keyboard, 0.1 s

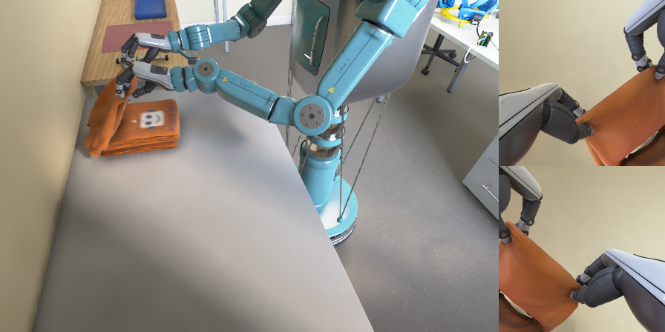R -355 455 857, -71 64 -31, -61 -77 -19, 1, tips 15 36 125, 22 53 127, 5 52 125. L -321 452 708, -76 64 -4, 64 76 9, 3, tips 15 -34 125, 21 -52 126, 4 -52 126. Base. Camera 652, 0 72 70, 100 0 0

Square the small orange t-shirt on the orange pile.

R> d5 f5 w1 x1 L> d5 f4 w1 x3
